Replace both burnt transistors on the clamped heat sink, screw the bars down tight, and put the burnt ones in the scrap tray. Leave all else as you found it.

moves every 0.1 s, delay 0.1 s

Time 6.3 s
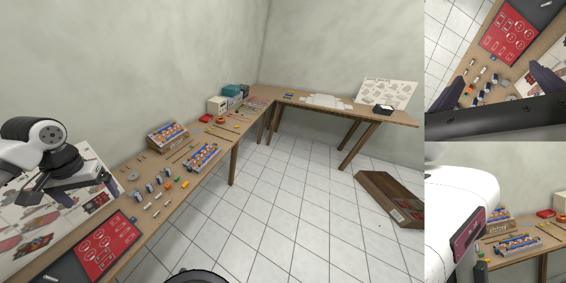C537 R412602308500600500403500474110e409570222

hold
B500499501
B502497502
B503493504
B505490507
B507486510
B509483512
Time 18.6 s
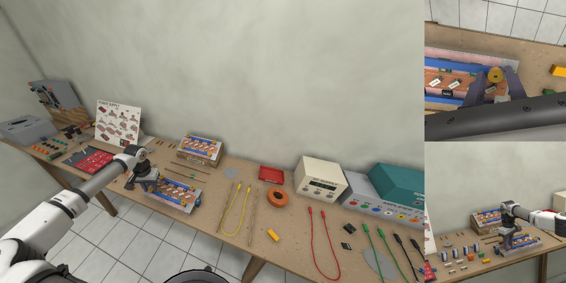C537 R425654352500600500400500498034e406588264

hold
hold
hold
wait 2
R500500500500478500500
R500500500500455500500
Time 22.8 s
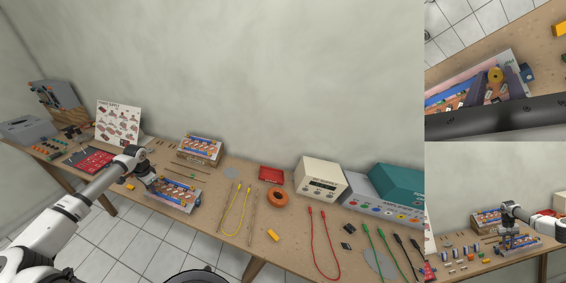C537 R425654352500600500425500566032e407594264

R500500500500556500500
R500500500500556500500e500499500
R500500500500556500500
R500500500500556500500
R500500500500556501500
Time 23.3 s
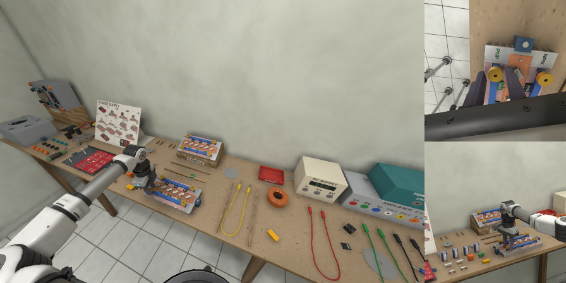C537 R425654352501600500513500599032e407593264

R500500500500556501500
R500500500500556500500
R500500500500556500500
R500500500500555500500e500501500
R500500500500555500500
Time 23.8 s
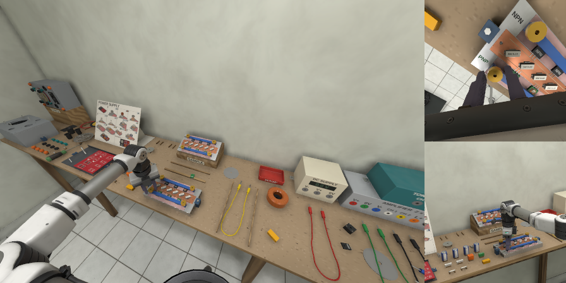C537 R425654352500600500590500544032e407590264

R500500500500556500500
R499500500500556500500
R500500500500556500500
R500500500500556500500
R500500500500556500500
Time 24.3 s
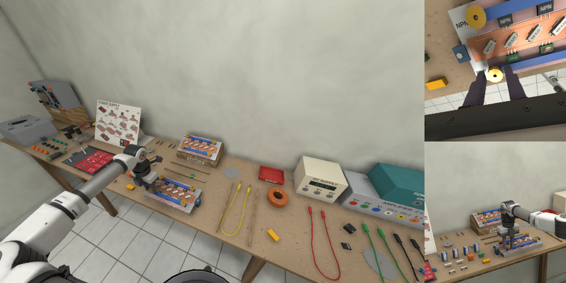C537 R425654352500600500587500450032e406589264

R500500500500556500500
R500500500500556500500e500500500
R500500500500556501500
R500500500500555501500
R500499500500555500500
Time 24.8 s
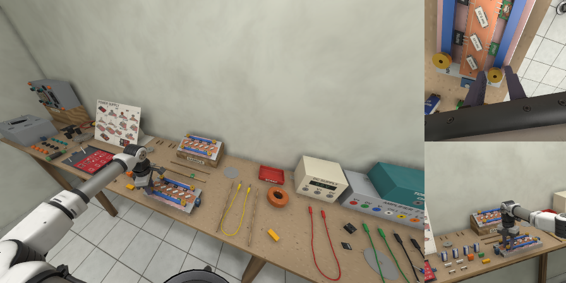C537 R425653352500600500506500400032e406588264

R500500500499556500500
R500500500499556500500
R500500500500556500500
R500500500500556500500
R500500500500552500500
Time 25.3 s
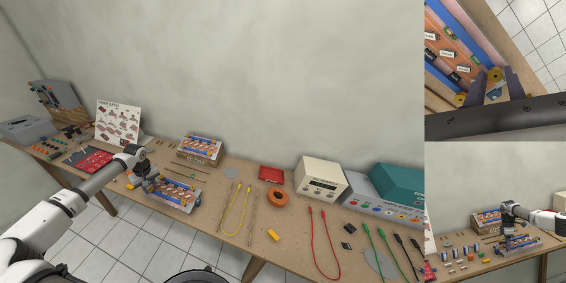C537 R425653352500600500421500439032e406587264

R500500500500534500500
hold
hold
R500500500500500500468
hold
hold
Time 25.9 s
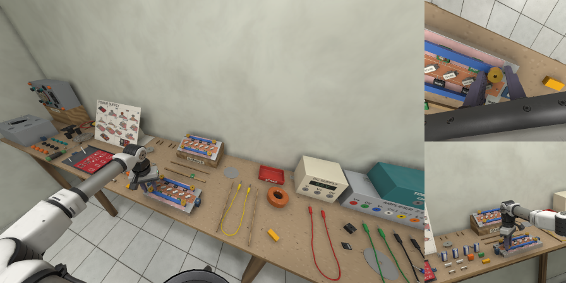C537 R425653352500600500403500475032e406586264

hold
hold
hold
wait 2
R500500500500478500500
R500500500500456500500
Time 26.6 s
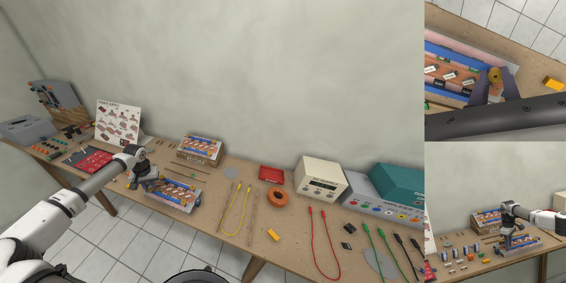C537 R425653352500600500404500473022e406586264

R500500500500445500500
R500500500500445500500
R500500500500444500500
R500500500500444500500
R500500500500444500500
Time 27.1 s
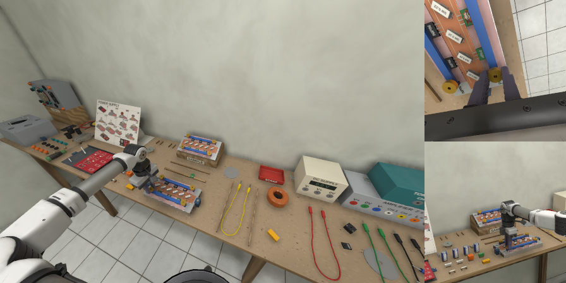C537 R425653352500600500466500406022e406586264

R500500500500444500500
R499500500500444500500
R499500499500444500500
R500500499500444500500
R500500499500444500500
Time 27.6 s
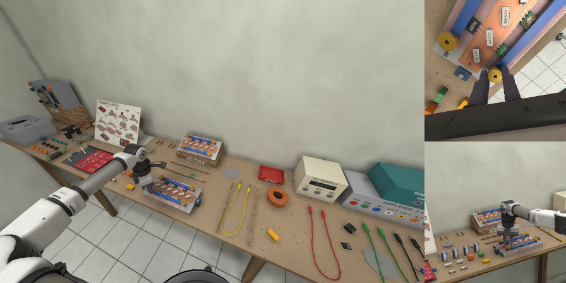C537 R425653352500600500560500420022e407585265

R500500499500444500500
R500500499500444500500
R500500499500444500500
R500500499500444500500
R500500499500444500500
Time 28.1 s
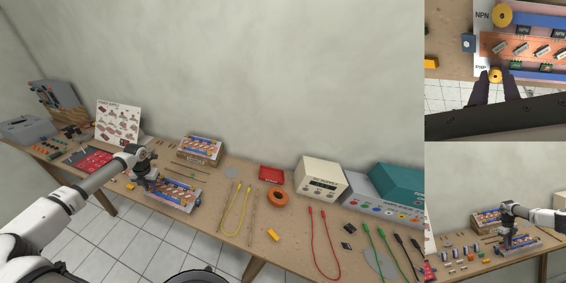C537 R425653352500600500600500505022e407584265

R500500499501444500500
R500500499501444500500
R501500499500444500500
R501500499500444499500
R501500499500444499500
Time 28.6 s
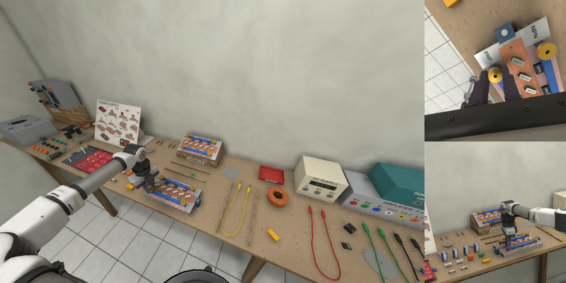C537 R425653352500600500551500586022e407582265

R501500499500444499500
R501500499500444499500
R501500500500444500500
R501500500500444500500
R501500500501444500500
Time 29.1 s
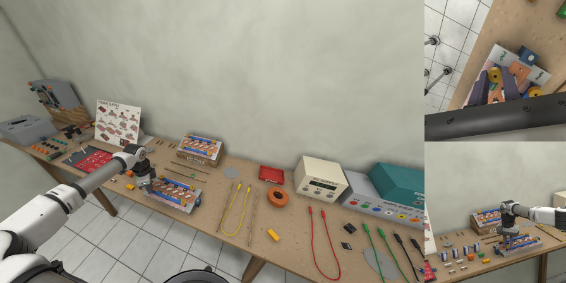C537 R425653352500600500457500590022e407581265

R501500500501448500510
R501500500500466500500
hold
Re499559494
R499500500501500500500
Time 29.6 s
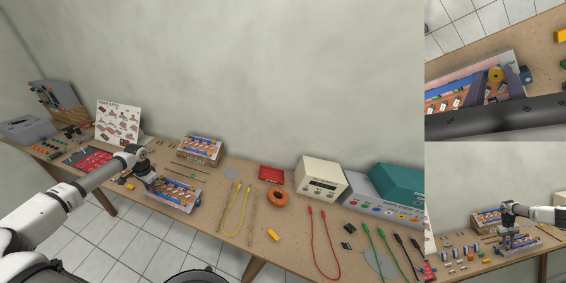C537 R425653352500600500413500550032e407579265

hold
hold
hold
R500500500500522500500
R500500500500544500500
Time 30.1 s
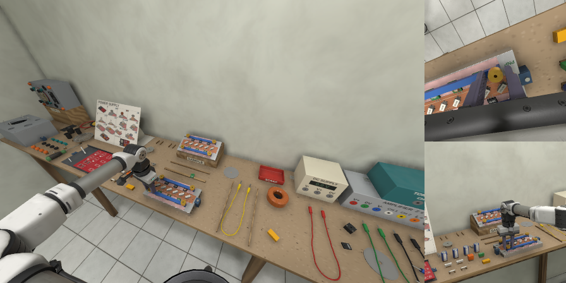C537 R425653352500600500414500552032e407579265

R500500500500555500500
R500500500500556500500
R500500500500556500500
R500500500500556500500
R500500500500556501500
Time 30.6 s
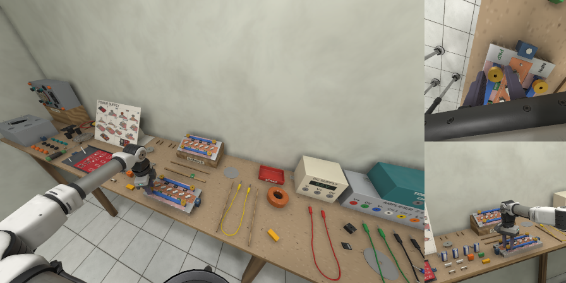C537 R425653352501600500493500600032e407580265

R500500500500556501500
R500500500500555500500
R500500500500555500500
R500500500500556500500e500504500
R500500500500556500500
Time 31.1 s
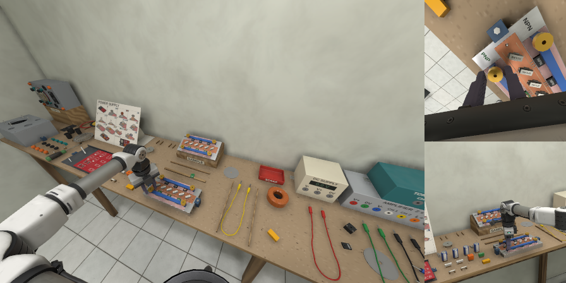C537 R425653352500600500579500562032e407581265

R500500500500556500500
R500499500500556500500
R500500500500556500500
R500500500500556500500
R500500500500556500500
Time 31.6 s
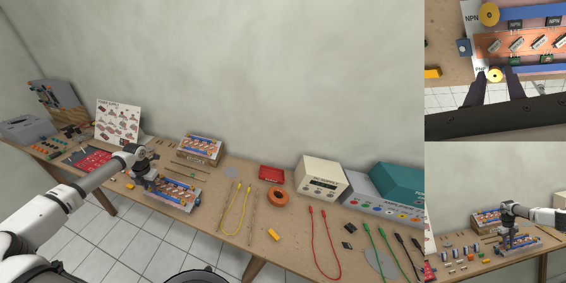C537 R425652352500600500595500468032e407581265

R500500500500556500500
R500500500500556500500
R500500500500555500500
R500500500500555500500
R500500500500556501500
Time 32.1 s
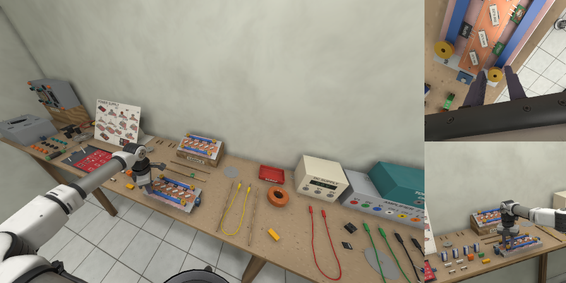C537 R425652352500600500527500404032e407582265

R500500500500556501500
R500500500500556500500
R500500500500556500500
R500500500500556500500
R500500500500556500500
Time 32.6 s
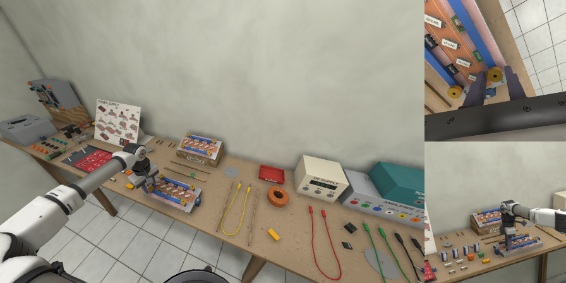C537 R425652352500600500434500425032e407582264

R500500500500552500500
R500500500500534500500
hold
hold
R500500500500500501468
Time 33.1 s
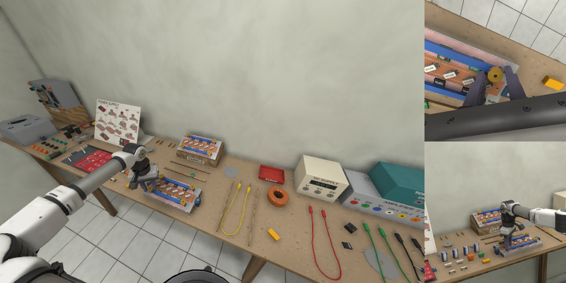C537 R425652352500600500403500474032e407582264

hold
R500500500500500500500
hold
hold
hold
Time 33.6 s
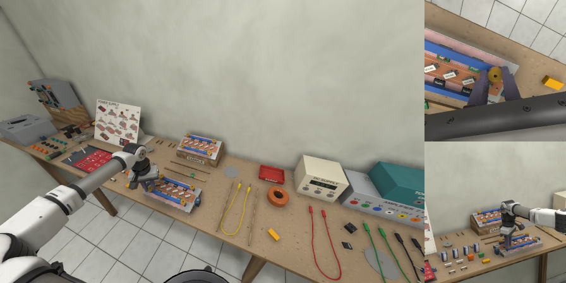C537 R425652352500600500403500474022e407582264

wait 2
R500500500500478500500
R500500500500456500500
R500500500500445500500
R500500500500445500500
R500500500500444500500
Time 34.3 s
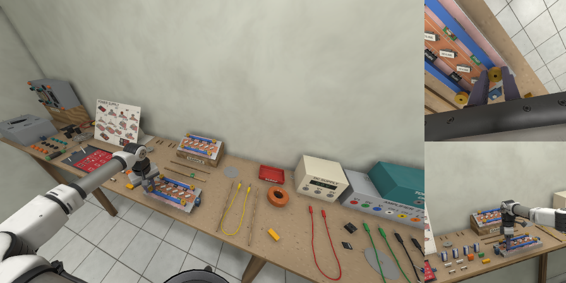C537 R425652352499600500433500426022e407581265

R500500500500444500500
R500500500500444500500
R500500500500444500500e500500500
R500500500500444500500
R500500499501444500500
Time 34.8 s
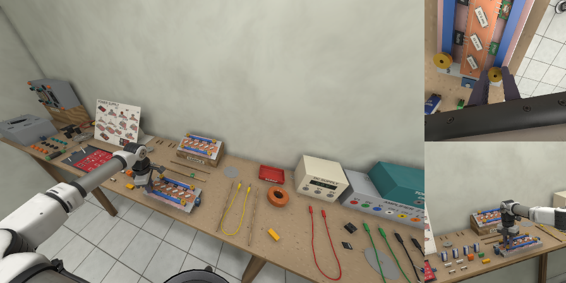C537 R425652352500600499525499403022e407580265

R500500499501444500500
R500500499500445500500
R500500499500445500500
R500500499500444500500
R500500499500444500500e500500500
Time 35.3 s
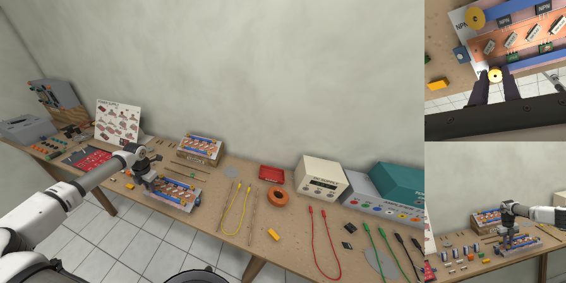C537 R425652352500600500594500466022e407579265

R500500499500444500500
R500500499500444500500
R500500499500444500500
R500500499501444500500
R500500499501444500500
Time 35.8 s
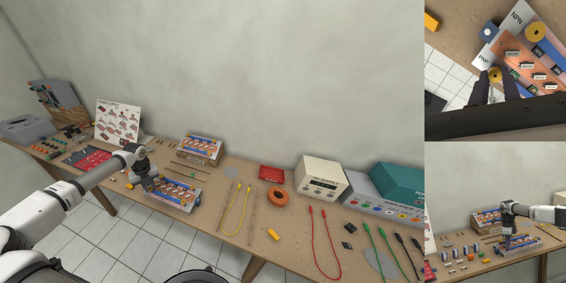C537 R425652352500600500580500560022e407578265

R500500499500444500500
R501501499500444499500
R501501499500444499500
R501500499500444499500e500498499
R501501500500445500500
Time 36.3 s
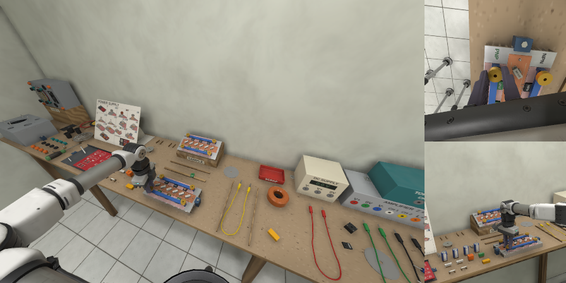C537 R425652352500600500495500600022e408575265

R501501500500445500500
R500501500500444500500
R500501500500447500510
R500501500500466500500
R500501500500486500500
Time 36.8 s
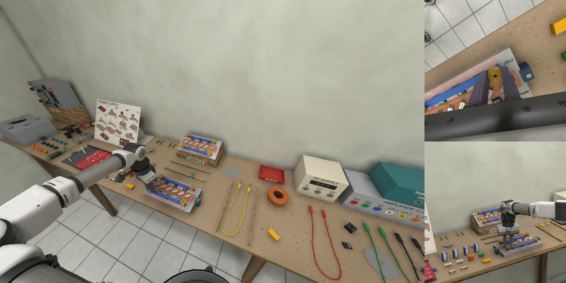C537 R425652352500600500416500555023e408572266

R500500500
hold
hold
hold
R500500500500522500500
R500500500500544500500
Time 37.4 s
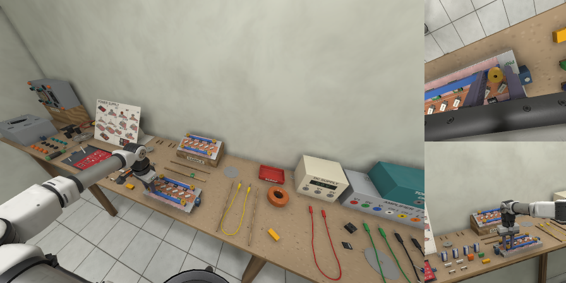C537 R425652352500600500415500552032e408572266

R500500500500555500500e498509498
R500500500500556500500
R500500500500556500500
R500500500500556500500
R500500500500556500500
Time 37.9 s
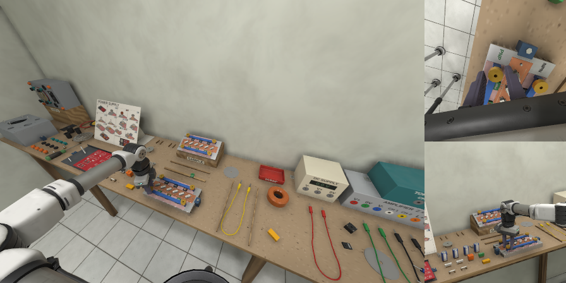C537 R425652352500600500493500600032e407575265

R500500500500556500500
R500500500500556500500
R500500500500555500500
R500500500500555500500
R500500500500556500500
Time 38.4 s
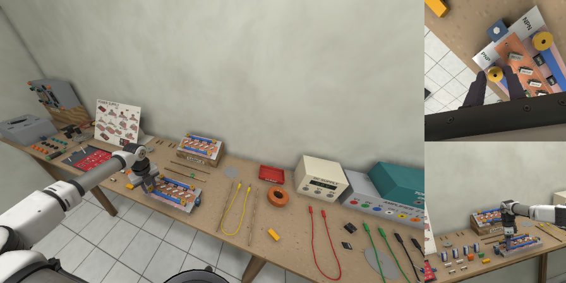C537 R425652352500600500579500561032e407577265

R500500500500556500500
R500500500500556500500
R500500500500556500500
R500500500500556500500
R500500500500556500500e499507498
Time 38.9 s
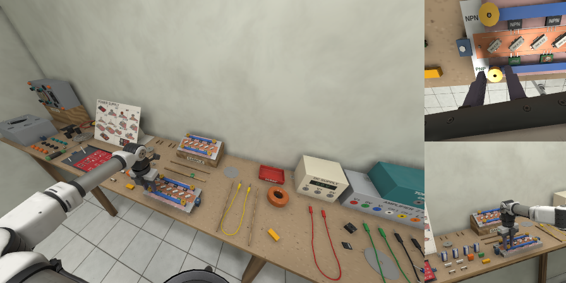C537 R425652352500600500595500468032e407579265

R500500500500556500500
R500500500500556500500
R500500500500555500500
R500500500500555500500
R500500500500556500500
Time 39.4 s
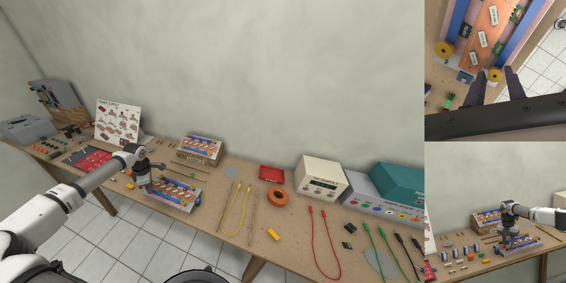C537 R425652352500600500526500404032e407581265

R500500500500556500500
R500500500500556500500
R500500500500556501500
R500500500500556501500
R500500500500556500500
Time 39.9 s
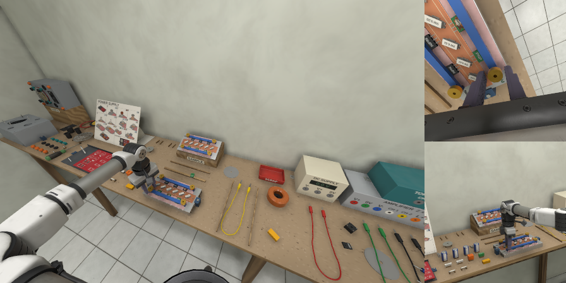C537 R425652352499600500434500425032e407581265

R499500500500552500500
R499500500500534500500
hold
hold
R501500500500500500468
